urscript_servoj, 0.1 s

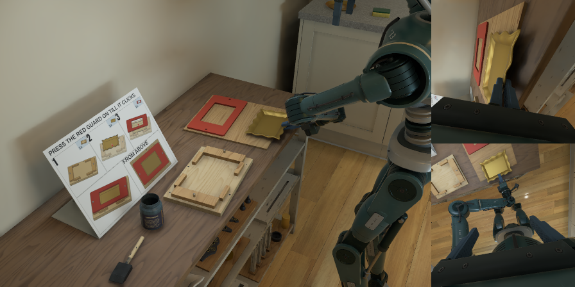R joints 133 13 -84 97 -46 98 -90, 287 18 500, 0 0 -100, 0 -100 0, 110. L joints 57 6 -116 91 -2 -95 32, 444 7 27, 86 14 -49, -48 -9 -87, 6. Torso joints 485. Base. Camera -136 1415 999, 44 -69 -58, -84 -54 0
servoj([2.3273, 0.2205, -1.4724, 1.6901, -0.7976, 1.7104, -1.5764]) # right
rq_move(0) # right
servoj([0.9895, 0.1041, -2.0296, 1.5937, -0.0385, -1.6568, 0.5535]) # left
rq_move(242) # left
set_torso([0.485])
set_base([0.000, 0.000, 0.0000])

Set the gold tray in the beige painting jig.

servoj([2.3268, 0.2204, -1.4728, 1.6889, -0.7980, 1.7108, -1.5774]) # right
servoj([0.9998, 0.1126, -2.0184, 1.6154, -0.0194, -1.6586, 0.5386]) # left
rq_move(255) # left
